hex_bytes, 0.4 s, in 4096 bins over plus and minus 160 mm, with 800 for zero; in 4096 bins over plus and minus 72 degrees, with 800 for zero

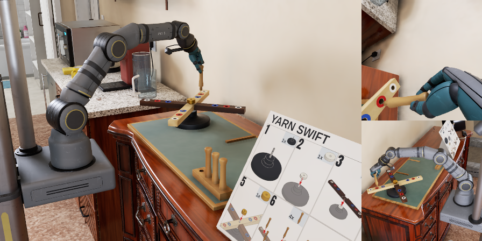R 75 368 1671, 33 94 -4, 32 -7 94, 3, tips 13 29 104, 13 52 105, 5 38 53. Base. Camera 565, -1 33 94, 100 2 0

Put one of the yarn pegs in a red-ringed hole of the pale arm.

82581D8557FF7FA803FFF800800800800800800800800800800800800
